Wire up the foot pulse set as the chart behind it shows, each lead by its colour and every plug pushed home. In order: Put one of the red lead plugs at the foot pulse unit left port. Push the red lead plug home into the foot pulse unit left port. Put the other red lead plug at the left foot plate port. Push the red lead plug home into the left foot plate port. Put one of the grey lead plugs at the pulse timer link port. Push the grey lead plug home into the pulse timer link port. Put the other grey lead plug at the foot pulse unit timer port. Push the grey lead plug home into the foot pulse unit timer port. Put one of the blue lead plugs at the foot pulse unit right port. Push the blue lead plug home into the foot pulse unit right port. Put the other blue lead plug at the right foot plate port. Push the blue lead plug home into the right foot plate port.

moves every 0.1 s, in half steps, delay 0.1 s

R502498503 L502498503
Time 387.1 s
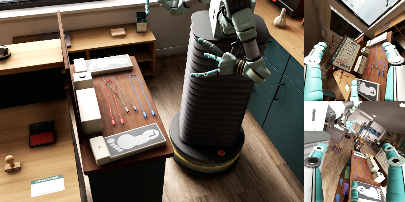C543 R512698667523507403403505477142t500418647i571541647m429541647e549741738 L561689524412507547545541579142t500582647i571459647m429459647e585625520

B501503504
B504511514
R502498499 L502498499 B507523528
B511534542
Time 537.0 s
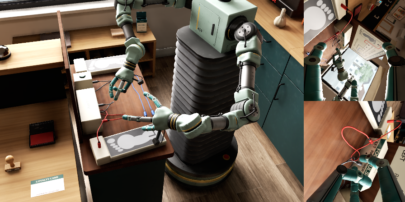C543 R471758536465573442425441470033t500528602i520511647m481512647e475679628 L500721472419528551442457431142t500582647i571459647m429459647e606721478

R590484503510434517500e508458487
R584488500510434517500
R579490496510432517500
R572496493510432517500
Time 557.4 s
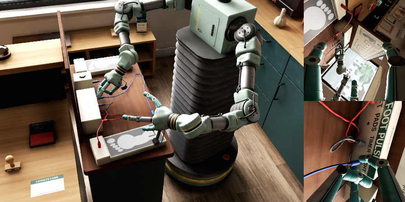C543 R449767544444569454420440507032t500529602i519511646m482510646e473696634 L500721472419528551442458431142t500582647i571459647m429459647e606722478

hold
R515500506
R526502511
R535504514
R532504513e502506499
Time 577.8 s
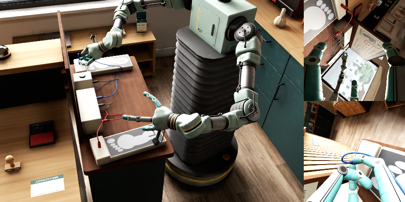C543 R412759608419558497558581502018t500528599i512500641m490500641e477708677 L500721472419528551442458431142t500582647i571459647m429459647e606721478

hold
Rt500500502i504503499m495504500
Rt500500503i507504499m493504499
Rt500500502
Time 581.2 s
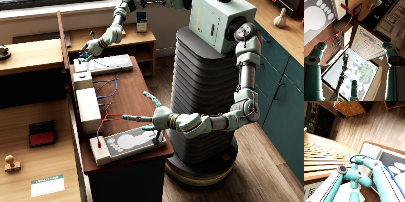C543 R413754610419558497558581501018t500528602i510506647m490506647e476706679 L500721472419528551442458431142t500582647i571459647m429459647e606721478

Ri495498498m504497499
Ri493498498m505497499
Rt500500498m506497498
Rt500500497i492498497m507497497
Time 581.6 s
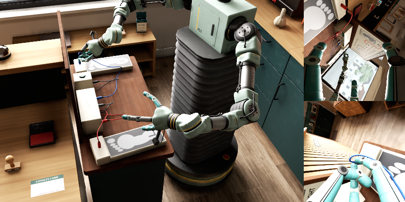C543 R413754610419558497558581502017t500528602i509505647m490504648e476706679 L500721472419528551442457431142t500582647i571459647m429459647e606721478

Ri492499496m508498496
hold
hold
R503498500
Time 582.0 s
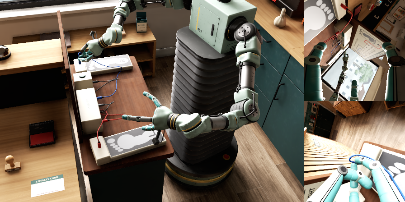C543 R412755610419558497558581502016t500528599i509504647m491504647e476706679 L500721472419528551442458431142t500582647i571459647m429459647e606721478

hold
R503502500
R503506500
R503512500
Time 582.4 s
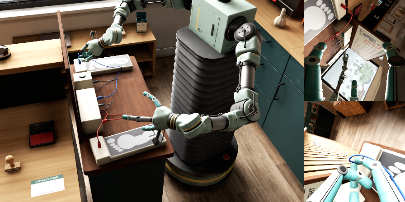C543 R413755609419558497558581501016t500528599i509504647m491504647e476706679 L500721472419528551442457431142t500582647i571459647m429459647e606721478

R503516500i500502500m501503499
R501518502i500504500m502505499e498502491
R501518502t500499500i499507500m502508499
Ri497509500m503511500
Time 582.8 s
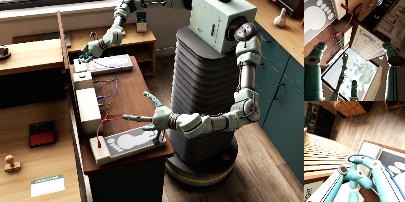C543 R413756609418558497558582501016t500528599i510503646m491502645e477707678 L500721472419528551442457431142t500582647i571459647m429459647e606721478

Rt500500501i496511501m503513502
Ri495512502m503513503
hold
hold
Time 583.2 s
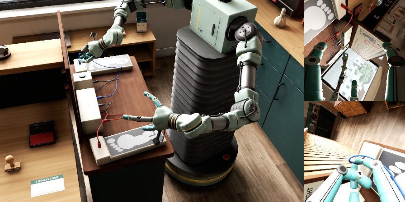C543 R413756609418557497557582501017t500528600i509505647m491505646e476706678 L500721472419528551442457431142t500582647i571459647m429459647e605721478

hold
R501518504
R501520504
R501522504
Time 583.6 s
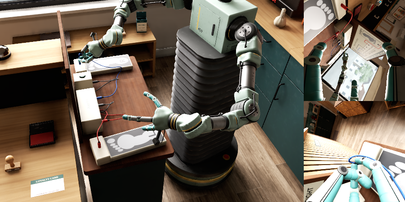C543 R413756609418557497557582501017t500528600i509505647m490505647e476706678 L500721472419528551442457431142t500582647i571459647m429459647e605721478

R501522504
R501520504
hold
R499518506
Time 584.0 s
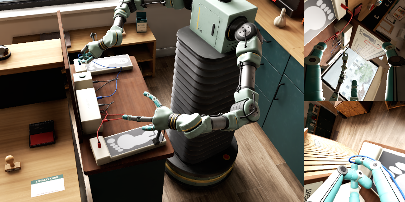C543 R412757609418557497557582501017t500528600i509506647m490506647e476707678 L500721472419528551442457431142t500582647i571459647m429459647e605721478

hold
hold
R501518504
R501518504
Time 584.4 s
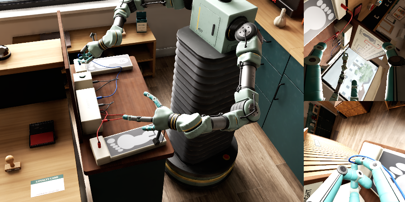C543 R412757609418557497557582501017t500528600i509506647m490506647e476707678 L500721472419528551442457431142t500582647i571459647m429459647e605721478

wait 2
Rt500500499i507504500m493504500
hold
Ri506505499m494505499
Rt500500501i505507499m495508499
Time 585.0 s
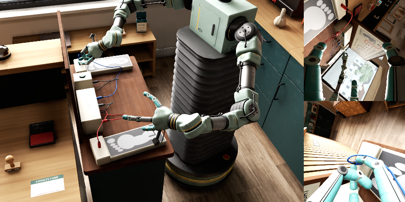C543 R412759609419558497558581502024t500528599i513508647m485507647e476707678 L500721472419528551442458431142t500582647i571459647m429459647e605721478

Rt500500502i507505501m495504501
Rt500500502i506502501m497502501
Rt500500502m498500501
hold
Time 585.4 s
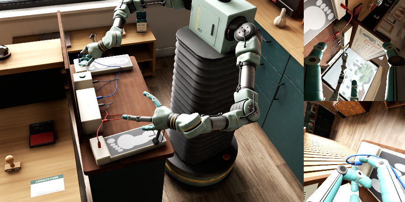C543 R412759609419558497558581502033t500528601i519512646m481512647e477707678 L500720472419528551442457431142t500582647i571459647m429459647e606721478

Ri501500500m500499500
hold
hold
hold
R518482504
